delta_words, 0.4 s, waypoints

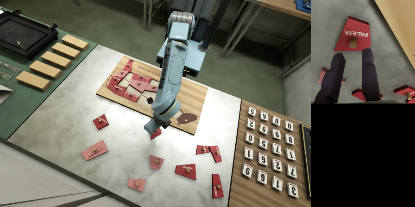R 79 632 239, -1 100 1, 72 0 69, 26. Base. Camera 697, 9 87 48, 99 -10 0

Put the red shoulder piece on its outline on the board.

R left 2 down 11 near 9 tipnear 1 cw 3 tipright 1 B500500500
